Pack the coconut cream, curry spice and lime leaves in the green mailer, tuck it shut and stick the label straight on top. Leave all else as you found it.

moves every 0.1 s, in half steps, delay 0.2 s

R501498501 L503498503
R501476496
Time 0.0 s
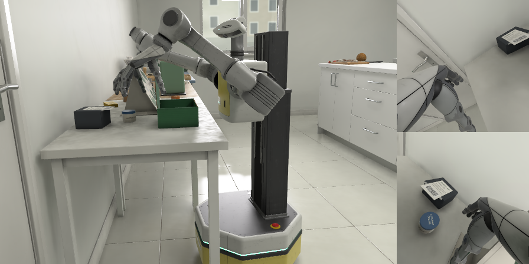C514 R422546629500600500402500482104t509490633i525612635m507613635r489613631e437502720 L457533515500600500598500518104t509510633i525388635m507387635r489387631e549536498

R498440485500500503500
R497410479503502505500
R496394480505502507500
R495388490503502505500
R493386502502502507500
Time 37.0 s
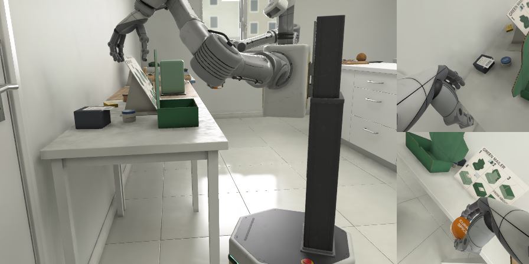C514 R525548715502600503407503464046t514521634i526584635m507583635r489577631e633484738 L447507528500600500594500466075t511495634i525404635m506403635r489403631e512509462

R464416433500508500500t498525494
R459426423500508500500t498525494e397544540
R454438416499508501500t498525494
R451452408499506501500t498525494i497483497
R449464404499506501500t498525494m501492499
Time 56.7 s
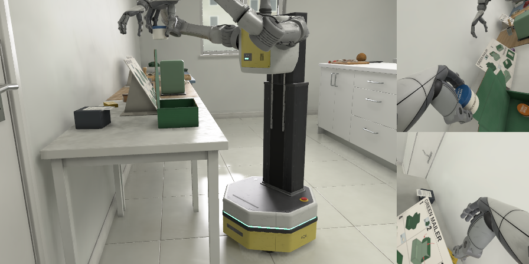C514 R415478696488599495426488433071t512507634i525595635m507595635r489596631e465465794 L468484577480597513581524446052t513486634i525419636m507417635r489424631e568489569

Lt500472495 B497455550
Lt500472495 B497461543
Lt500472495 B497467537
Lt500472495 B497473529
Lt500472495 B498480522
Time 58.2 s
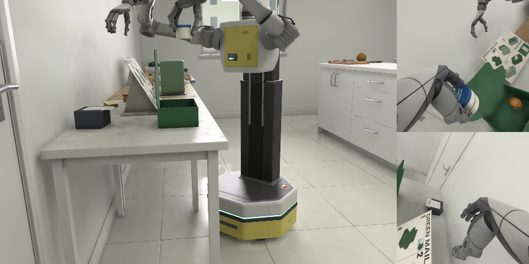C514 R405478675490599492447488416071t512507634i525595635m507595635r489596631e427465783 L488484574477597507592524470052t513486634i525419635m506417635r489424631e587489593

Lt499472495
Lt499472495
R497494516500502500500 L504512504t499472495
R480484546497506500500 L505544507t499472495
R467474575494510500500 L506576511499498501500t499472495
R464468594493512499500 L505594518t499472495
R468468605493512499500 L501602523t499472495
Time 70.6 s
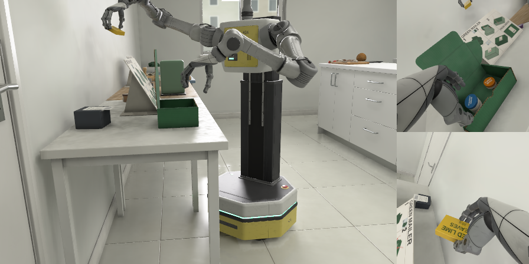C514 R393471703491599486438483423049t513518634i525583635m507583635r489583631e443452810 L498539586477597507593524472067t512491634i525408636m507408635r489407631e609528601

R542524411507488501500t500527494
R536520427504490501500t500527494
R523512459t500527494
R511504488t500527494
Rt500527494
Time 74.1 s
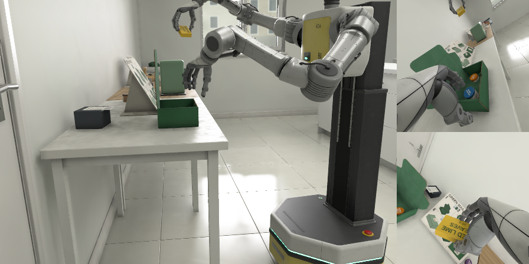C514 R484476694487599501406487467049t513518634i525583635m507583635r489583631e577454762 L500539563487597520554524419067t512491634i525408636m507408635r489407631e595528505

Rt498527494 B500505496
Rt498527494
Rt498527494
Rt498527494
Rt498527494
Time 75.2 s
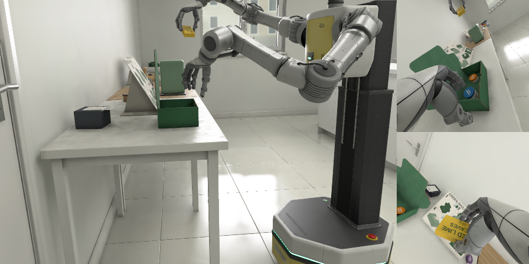C514 R488476694487599501405488470049t513518634i525583635m507583636r489583631e583454759 L499539563487597520552524418067t512491634i525408636m507408635r489407631e592528501

R508504483499500499500t498527494
R515518457494500497500t498527494
R518532432490500496500t497527494
R515540417488500495500t497527494
R509548409488500495500t497527494
R504554409488502495500t497527494
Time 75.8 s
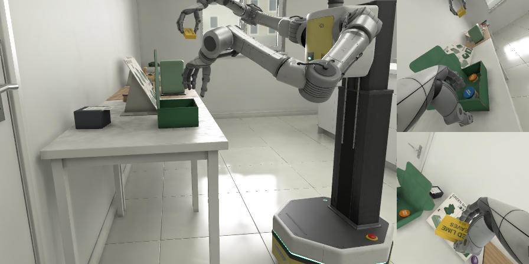C514 R490480686488599497405488471049t513518634i525583635m507583636r489583631e580455758 L499539563487597520552524418067t512491634i525408636m507408635r489407631e592528501

R498556412488502495500t497527493
R494558414490500496500t497527493e444532463
R490558416489500498500t497527494e445532459
R488560417489500498500t497527494
R486564417490500496500t497527494
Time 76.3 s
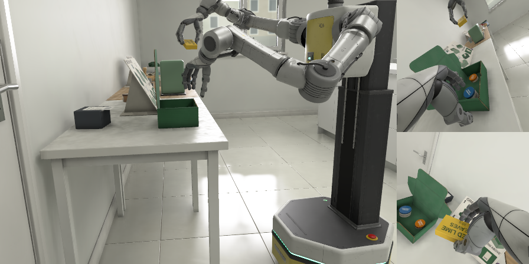C514 R490496660493599486404490473049t513518634i525583635m507583636r489583631e564464748 L499539563487597520552524418067t512491634i525408636m507408635r489407631e592528501

R483564420489500498500t497527494
R482566422489500498500t497527494
R482568425489500498500t497527494
R480570426487500496500t497527494
R478570429487502496500t497527494
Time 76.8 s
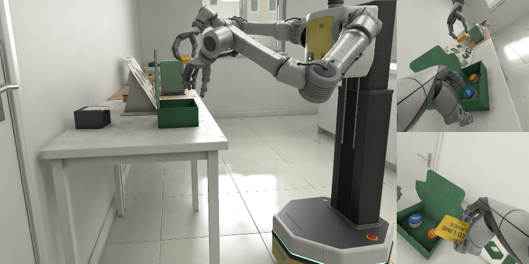C514 R485511640497597478404491474049t513518634i525583635m507583636r489583631e553474738 L499539563487597520552524418067t512491634i525408636m507408635r489407631e592528501

R476572430489502498500t497527494e467562444
R477576433487500499500t497527494e474566448
R478572443486500498500t497527494e482564454
R482564457489500498500t497527494e490558464
R489542474492502500500t497527494e493544472
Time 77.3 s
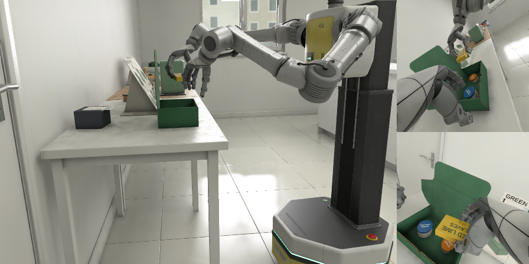C514 R479531620500595468404492475049t513518634i525583635m507583636r489583631e544490724 L499539563487597520552524418067t512491634i525408636m507408635r489407631e592528501

R497518489t497527494e498522487
Rt497527494e500506497
R500496503499500501500t497527494
Rt497527494
R501498501t497527494
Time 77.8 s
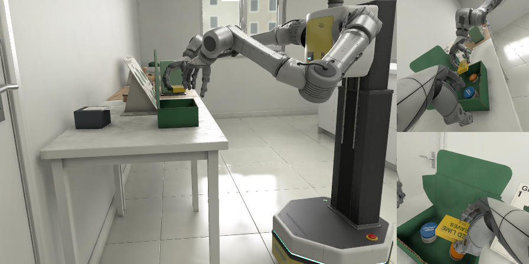C514 R477541613501592462403491476049t513518634i525583635m507583636r489583631e543498719 L499539563487597521551524418067t512491634i525408636m507408635r489407631e592528501

Rt497527494
Rt496527494
R503498503t496527494
Rt496527494
Rt496527494
Rt496527494
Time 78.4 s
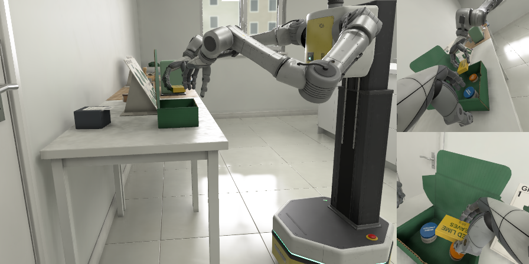C514 R477541614501592462403491476049t513518634i525583635m507583636r489583631e543498719 L499539563487597521552524418067t512491634i525408636m507408635r489407631e592528501

Rt496527493m500493498
R501502501t496527493
R501524499500504500500t496527494
R500548494500508500500t496527494
R500564494500508500500t496527494
R501570499t496527494
R501566501t496527494
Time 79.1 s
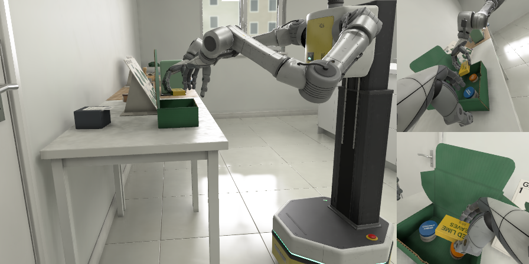C514 R476548613500592462403491479049t513518634i525583635m507583635r489583631e544505717 L499539563487597521552524418067t512491634i525408636m507408635r489407631e592528501

R504556501t496527494
R504540501t496527494r501496499
R501528501t497521496i499489498m500495499r500497499
R500512500t499507499i500496500m500498500r500499500
Rt500499500i500501500m500501500r499500500
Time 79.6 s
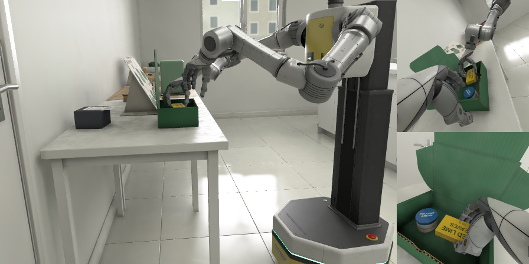C514 R476562613499592462402491480049t513518634i525583635m507583635r489582631e546514716 L499539563487597521552524418067t512491634i525408636m507408635r489407631e592528501

Rr500501500
Ri500501500m500501500r500501500
Rt500501500i500501500m500501500r500502500
Rt500498500i500503500m500503500r500503500
Rt499494500i500507500m500507500r500507500
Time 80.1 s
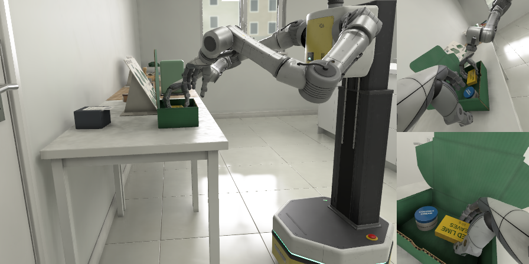C514 R476564613499592462402491480053t513515634i525585635m507585635r489584631e546515715 L499539563487597521552524418067t512491634i525408636m507408635r489407631e592528501

Rt499495500m500505500
Rt500498500i499503500
Rm499500500r500501500
hold
Rt500501500i500499500
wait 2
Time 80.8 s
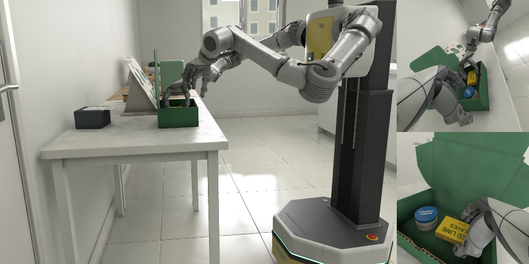C514 R476564613499592462402491480063t512511634i525590635m506590635r489591631e546515715 L499539563487597521552524418067t512491634i525408636m507408635r489407631e592528501

R501464501e492472500 L503468521500488497500t500498500i500502500m500502500r500502500
R501426501e485448502 L504436541500476492500t500496500m500501500r500504500
R503402503e485438505 L505414558499468489500t500500499i500501500m500501500r500501500
R504402504t500502500i500498500m500498500r500498500e486440504 L505410563497466489500t500498500i500503500m500504500r500503500
R506418508500500497500t500504500m500499500e493448510 L501406568497464492500t501496500i500505500m500505500r500504500
R508438515498502496500t500509500i500495500m500497500r500495500e499460516 L498408568498462493500m500505500r500505500
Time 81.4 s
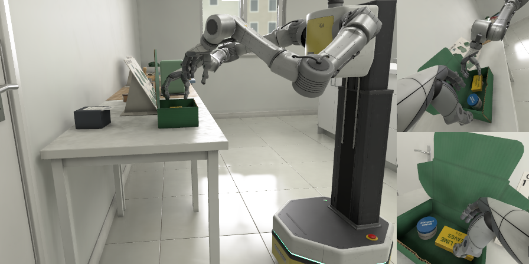C514 R476546613499592462402491481062t512512634i525590635m506590635r489591631e543503718 L500523573490598517569519430063t512489634i525410636m507410635r489410631e585521504

R507452522497504495500t500502500i500498500m500497500r500498500 L494410567497460495500t501496500i500505500m500505500r500505500
R509458526497504495500t500502500i500498500m500498500r500496500 L488414564494460497500t501496500i500505500m500505500r500505500
R510462528496502496500t500509499i500494499m500496499r500496500 L478420564494462500500t501496500i500505500m500505500r500504500
R513464528497502497500t500502500i500497500m500497500r500497500 L469428561496462504500t501496500i500505500m500505500r500505500
R512462529497502497500t500503500i500495500m500495500r500496500 L458436559496462507500t501496500i500505500m500504500r500504500
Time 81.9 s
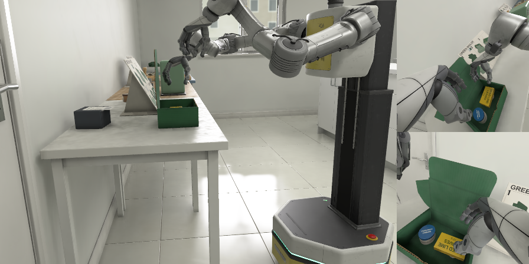C514 R478533619502591459402494483050t513518634i525585635m506586635r489585631e545494723 L496501590490599510590514459048t513482634i525418636m507418635r489418631e569506518

R514462529498502496500t500501500i500496500m500496500r500495500 L442448556496462507500t501496500i500505500m500505500r500505500
R514464529497504495500t500503500m500495500r500495500 L425462551496462510500t501496500i500504500
R512464529496504496500i500499500m500499500r500495500 L410476546496464513500t501496500m500503500r500503500
R509464529497502497500t501510498i500495499m500497499r500496500 L400492539498468514500t501496500
R504464528497502497500t500501500i500499500m500498500 L398504530498472514500t500496499i500503499m500502499
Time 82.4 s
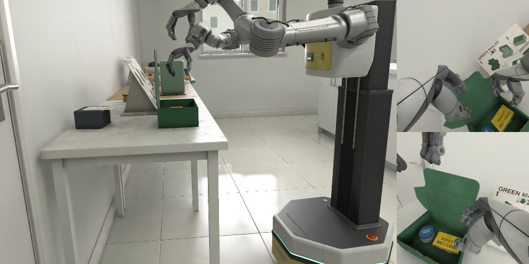C514 R481525626503590456401497486040t514523634i525579635m506580635r489579631e547490729 L481489603482598503598518489037t514477634i525424636m507424635r489424631e559494535

R493468529497502497500t500502501i500497501m500496501r500496500 L408510519499478513500t500500501i500501500m500501500
R482472529497502497500t500500501i500498501m500496501r500495500e506478511 L427512513501484511500t500499500m500499500
R464476532496502499500t500503500i500496500m500495500e503480505 L459508504500492508500i500499500
R445480534496504499500t501504500i500494500m500494500r500497500 L489504498t500499500m500499500
R424488537t501504500
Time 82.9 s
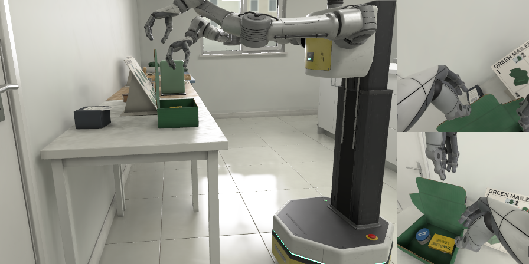C514 R478517634504588453401499488031t515527634i525575636m506575636r489572631e551484735 L457490610474597498596526509032t515474634i525426635m507425635r489425631e554486556

R413498535497502500500t500501500i500499500m500499500
R413504532497502500500t501508499i500496499m500497499
R425504527t500500501i500499500m500499500
R458500514499502501500t500501500m500499500
R489498503t500498500
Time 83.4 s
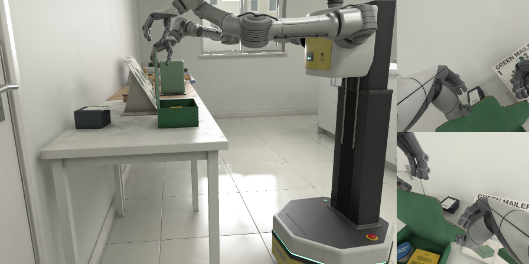C514 R455516644505587450401500490018t516534634i525568635m506569635r489570631e547483729 L456490609473596497596528509032t515473634i525426635m507425635r489425631e554487557

Rt500499500
hold
hold
hold
R501498496
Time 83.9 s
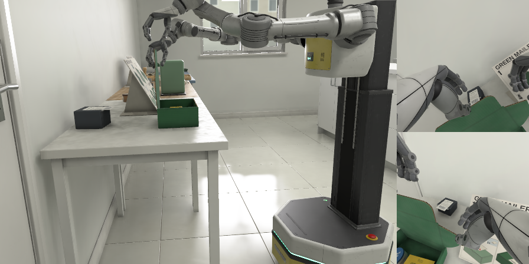C514 R453517645504586450400499491021t515532634i525569636m506569635r489570631e547483728 L457490609473596497596528509032t515473634i525426635m507425635r489425631e554487557

hold
hold
R503496497
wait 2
L506524500t500498500i500502500m500503500r500502500
L507548501t500495499i500501500m500501500r500505500
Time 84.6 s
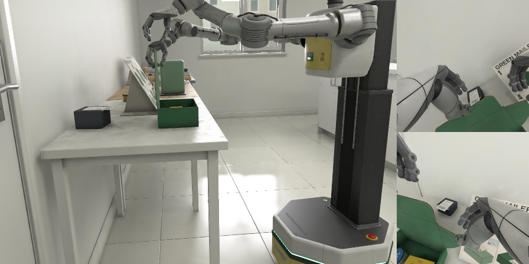C514 R453516644504586450400499491021t515532634i525569636m506569635r489570631e546483728 L457490609473596497596528509032t515473634i525426635m507425635r489425631e554487557

L506552503t500498500i500500501r500501500
L503540500t501496500i500502500m500503500r500503500
L504532498i500505500m500504500r500504500
L504526498t501496500i500506500m500504500r500505500
L504516498i500505500m500505500
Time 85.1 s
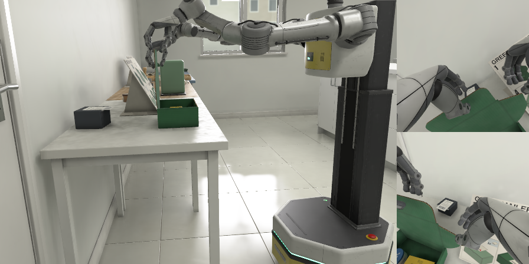C514 R453517644504586450400499491021t515532634i525569636m506569635r489570631e546483728 L457500610473596497596528509028t515470634i525426636m507426635r489428631e554494556

Lt500495499i500502499m500501500
Lt500501500i500501500
Lt500498500i500502500m500503500r500502500
Lt500498500i500503500m500505500r500505500
Lt500497500i500505500r500505500
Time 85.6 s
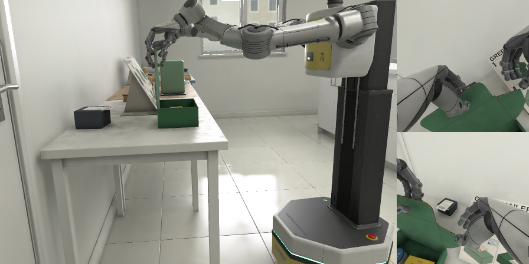C514 R453516644504586450400499491021t515532634i525569636m506569635r489570631e546483728 L457504610473596497596528509017t516466634i525433635m507432635r489433631e555496555

Lt501497500i500504500m500505500r500505500
Lt500497500i500504500m500505500r500505500
Li500505500m500505500r500505500
Lt500497500m500505500r500506500
Lt500497500i500505500m500505500
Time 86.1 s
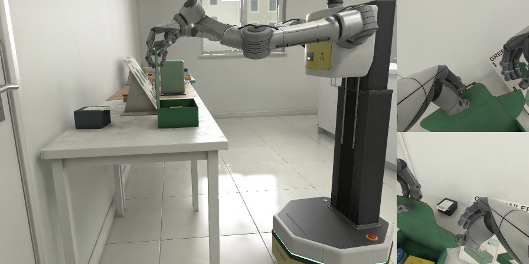C514 R453516644504586450400499491021t515532634i525569636m506569635r489570631e546483728 L457504610473596497596528509006t517461634i525439635m506439635r489440632e555496555

Lt499500500i500502500m500500499r500501499
Lt501489496i499506497m500502498r500504498
Lt502478491i497510495m500504497
Lt503472487i497513493m499507496
L504498498500500503500t503474488i497513494m499507497r500505498
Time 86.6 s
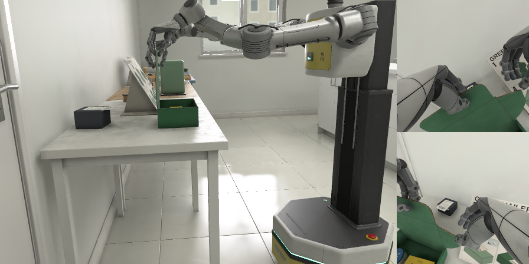C514 R453516644504586450400499491021t515532634i525569636m506569635r489570631e546483728 L457504610473596497596527509000t517459634i525444635m507443634r489443632e555496555

L517500499499500513500t502475489i498514494e503516484
L530502500497500524500t502475489e508530467
L538504499498500533500t502475489
L540508501498500536500t502475489
L537514501498500536500t502475489
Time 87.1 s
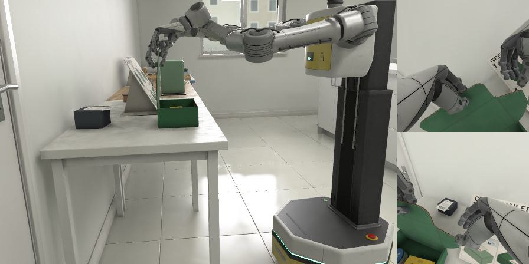C514 R453516644504586450400499491021t515532634i525569636m506569635r489570631e546483728 L461504610458591496590542508000t517458633i526444635m506444634r489443632e557502549

L533518502498500536500t502475489m500507496r500506497
L528522501498500536500t502475489
L523528502496498537500t502475489
L516532501496498537500t502476489e523550486
L511538499498500536500t503475489m499507497r500505498e523546486
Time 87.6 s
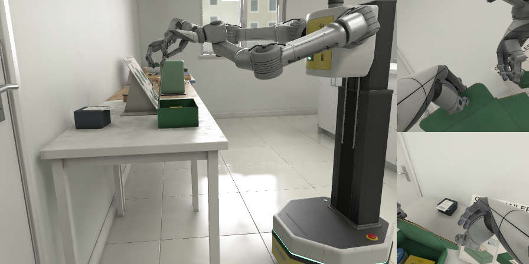C514 R453516644504586450400499491021t515532634i525569636m506569635r489570631e546483728 L468506611433574494574567506000t517457633i526444635m506443634r489442632e561514543

L504544498498500536500t502475489e522546490
L499550499498500536500t502476489e522546496
L496550499496500537500t502478490e520542502
L494548497496500537500t502477490e516534506
L491548498498500536500t502476489r500505498e511528512
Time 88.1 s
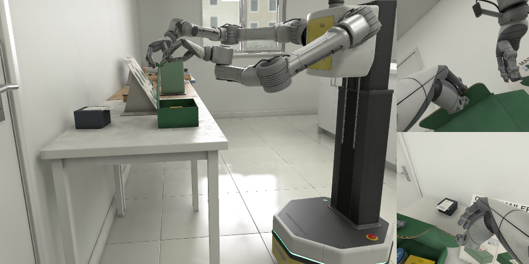C514 R453516644504586450400499491021t515532634i525569636m506569635r489570631e546483728 L470513611410544492544590504000t518455632i527442635m506442635r489442632e568527539

L486546498498500536500t503475488i495515493e505520521
L476550497498500533500t503475488r500504499e499512531
L474546496497500524500t502480491i497511495m500506497r500503499
L494518497499500501500t501493498i500504499m500502499r500501500
L517488499503500479500t500499500i501500500m500501500r500499500
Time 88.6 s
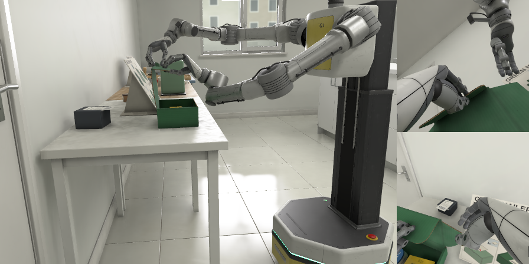C514 R453516644504586450400499491021t515532634i525569636m506569635r489570631e546483728 L466521611402516491516599502000t517457633i525442635m506441635r488443632e569531543

L527468500504500466500t500500499m500501500
L524458500502500464500t500498499
L516456501502500464500t500499499m500501499
L508456500504500466500t500501500i500499500m500498500r500498500e487476496
L506452500504500466500t499505500i500493500m500493500r500493500e480466501
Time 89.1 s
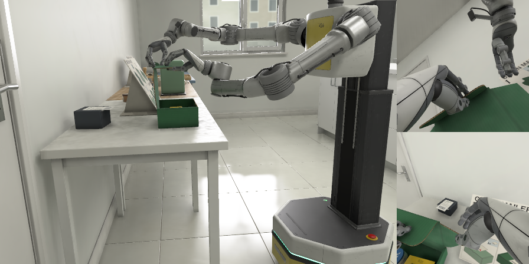C514 R453516644504586450400499491021t515532634i525569636m506569635r489570631e546483728 L469517611407536491536593503002t517459633i527441636m506441635r488441632e570531541

L510446498502500464500t499503500i500494499m500496500r500495500e479460505
L528442501504500466500t499505501i499494500m500495500r500494499e481462507
L544444502503500470500t499507501i499494500m500495500r500493499e482466508
L534462501i499495500m501494500e488478508
L514484499500498494500e495490506
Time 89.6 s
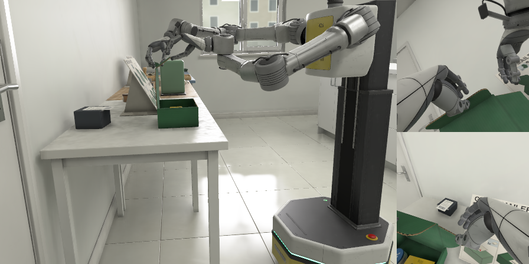C514 R453516644504586450400499491021t515532634i525569636m506569635r489570631e546483728 L474505611423563494563578506014t516464634i526434635m506435635r488435631e565523540

hold
hold
L516490464504502496500
L531482426507502493500e521502438
L538482400509502490500e531502418
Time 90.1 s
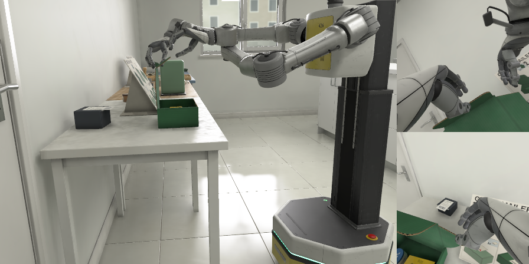C514 R453517644504586450400499491021t515532634i525569636m506569635r489570631e546483728 L477502609427568494568573506023t515469634i525430635m507429635r488429631e565521539

L539486393511504488500e539500411
L538490392512504484500e546500410
L536496390513504482500e552498409
L531506391515504481500e557498412
L524514390516506476500m500501500
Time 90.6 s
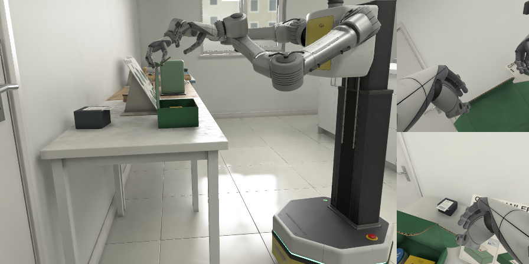C514 R453516644504586450400499491021t515532634i525569636m506569635r489570631e546483728 L486500585435576503575565510024t515469634i525430635m507429635r488429631e573521520

L507524393520508472500
L492530401521508471500
L471532418521508471500
L454532435522508469500t500499500r500501500
L436526451524508470500
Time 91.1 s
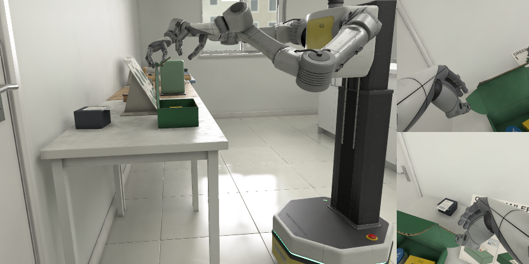C514 R453516644504586450400499491021t515532634i525569636m506569635r489570631e546484728 L489506559455587520589543514023t515469634i525430635m507430635r488429631e589519499

L427522464523508472500
L418518480521508471500
L418518496521508471500
L430516510517506475500
L448514516512504481500
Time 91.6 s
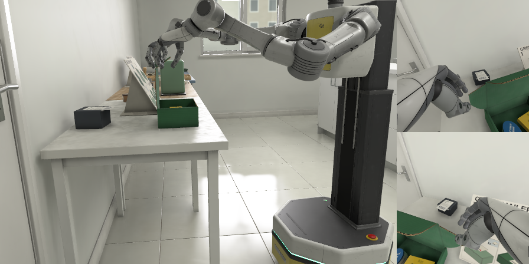C514 R453516644504587450400499491021t515532634i525569636m506569635r489570631e546484728 L469514550486589544599510511022t515468634i525430635m507430635r488430631e579508504

L472508513507502490500
hold
hold
hold
hold
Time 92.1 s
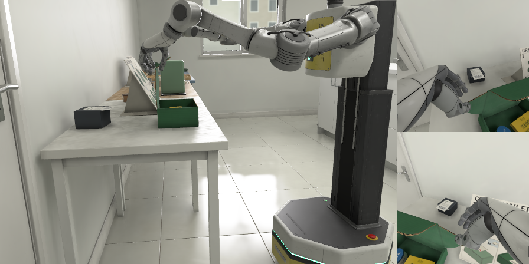C514 R453516644504586450400499491021t515532634i525569636m506569635r489570631e546483728 L462516552495586550600501509022t515468634i525430635m507430635r488430631e573504511

hold
L502500504
hold
hold
hold
